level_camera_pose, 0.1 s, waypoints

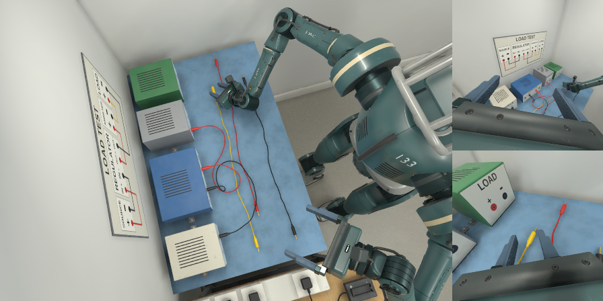R -104 1236 620, -63 56 54, 64 -3 77, 42. L 135 795 30, -85 30 43, 50 18 85, 110. Base. Camera 1291, -5 96 28, 100 5 0
R474809405437556554564497577042 L534699257415530543550518585110 B500500500

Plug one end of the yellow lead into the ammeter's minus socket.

R473810406437556554563497578042
